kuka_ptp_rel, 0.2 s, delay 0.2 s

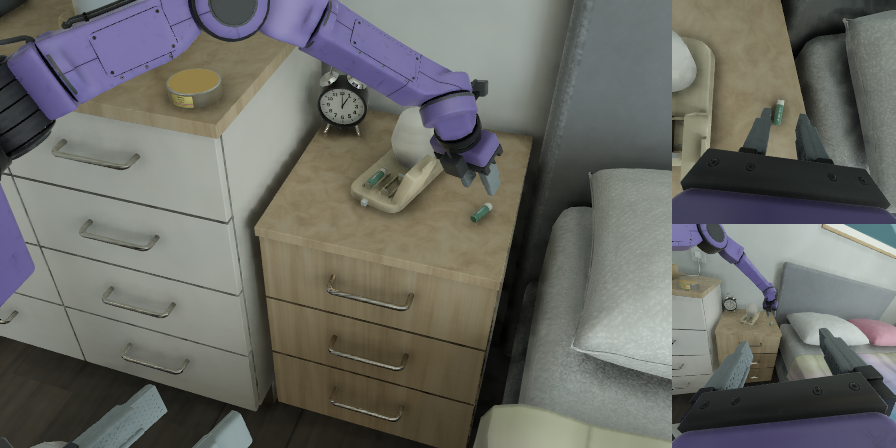R joints 126 59 44 130 69 -24 14, 447 -21 306, 28 96 -7, 89 -23 38, 94. L joints 119 43 -1 59 125 37 50, 584 660 82, 28 37 -88, 91 -39 13, 36. Torso joints 546. Camera 661 -268 765, -26 71 -65, 95 33 -1

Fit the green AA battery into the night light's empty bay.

L: PTP_REL {A1 -0.08, A2 0.03, A3 0.01, A4 -0.10, A5 0.12, A6 0.01, A7 -0.15}
